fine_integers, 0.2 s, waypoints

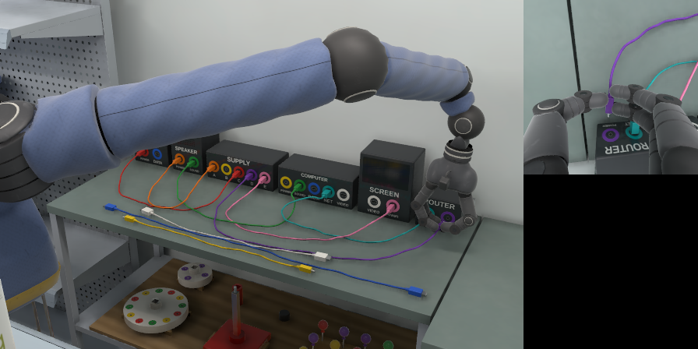R 872 -615 56, -10 9 -99, -12 99 10, 2, tips 0 -15 159, 15 7 160, -15 12 160. Base. Camera -396 -1181 824, 68 60 -42, 65 -76 -2
87175,-61549,5633,1968,-30328,-1468,249,0,-1522,15857,1517,731,15976,-1517,1223,15986,0,0,0

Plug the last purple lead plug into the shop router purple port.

88885,-61094,4791,3287,-30158,-1409,0,0,703,14246,1517,-1107,14745,-1517,-693,14834,11,0,-1
